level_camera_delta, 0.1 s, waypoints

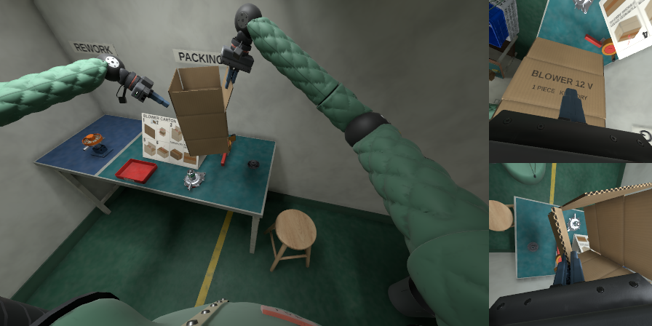R -60 290 693, -35 94 -5, -93 -35 -13, 3. L -335 375 706, 69 72 11, -17 2 98, 0. Base. Head 5 46. Camera 876, 0 72 69, 100 -1 0

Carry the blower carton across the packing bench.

R557542479500508501497 L545545450482489506500 B500500501 E501500
